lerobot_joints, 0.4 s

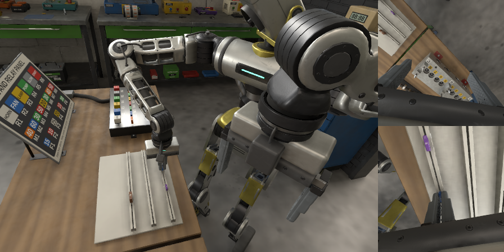R joints 84 44 -117 120 -111 66 26, 329 -159 16, 0 0 -100, 83 -55 0, 4. L joints 122 37 -100 85 -66 102 -132, 464 192 368, 0 0 -100, 0 100 0, 110. Torso joints 430. Base. Camera 695 229 634, -62 -48 -62, -65 75 8
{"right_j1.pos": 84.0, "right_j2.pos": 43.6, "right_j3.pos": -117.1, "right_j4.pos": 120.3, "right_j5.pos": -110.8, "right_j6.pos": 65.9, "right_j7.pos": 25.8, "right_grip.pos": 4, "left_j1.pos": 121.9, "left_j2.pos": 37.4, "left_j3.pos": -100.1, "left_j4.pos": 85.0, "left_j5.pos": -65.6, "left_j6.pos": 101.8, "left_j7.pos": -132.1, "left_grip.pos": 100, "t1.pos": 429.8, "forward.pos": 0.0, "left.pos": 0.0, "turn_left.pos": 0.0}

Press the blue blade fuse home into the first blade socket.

{"right_j1.pos": 89.4, "right_j2.pos": 51.1, "right_j3.pos": -115.6, "right_j4.pos": 126.0, "right_j5.pos": -106.3, "right_j6.pos": 69.4, "right_j7.pos": 21.5, "right_grip.pos": 0, "left_j1.pos": 122.0, "left_j2.pos": 37.4, "left_j3.pos": -100.0, "left_j4.pos": 85.0, "left_j5.pos": -65.6, "left_j6.pos": 101.8, "left_j7.pos": -132.1, "left_grip.pos": 100, "t1.pos": 429.8, "forward.pos": 0.0, "left.pos": 0.0, "turn_left.pos": 0.0}
